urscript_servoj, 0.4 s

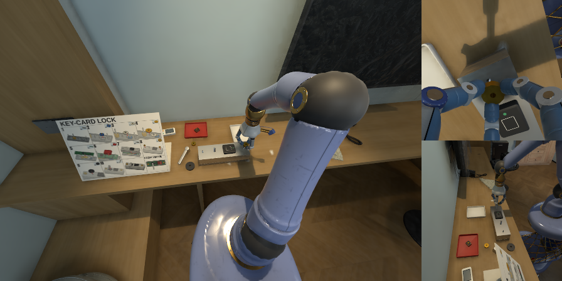R joints 32 19 22 115 -10 48 -128, 448 -88 109, 0 -1 -100, -57 82 -1, 20, tips 0 -17 146, 17 10 146, -15 9 146. Torso joints 433. Camera 15 142 701, 62 -8 -78, -12 -99 0
servoj([0.5525, 0.3240, 0.3912, 2.0153, -0.1807, 0.8319, -2.2359])
rq_move(219)
set_thumb([0.000, -0.017, 0.146])
set_index([0.017, 0.010, 0.146])
set_middle([-0.015, 0.009, 0.146])
set_torso([0.433])

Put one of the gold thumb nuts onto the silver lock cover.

servoj([0.5576, 0.3568, 0.4168, 2.0037, -0.2117, 0.8183, -2.3544])
rq_move(245)
set_thumb([0.000, -0.008, 0.142])
set_index([0.005, 0.003, 0.140])
set_middle([-0.004, 0.003, 0.141])
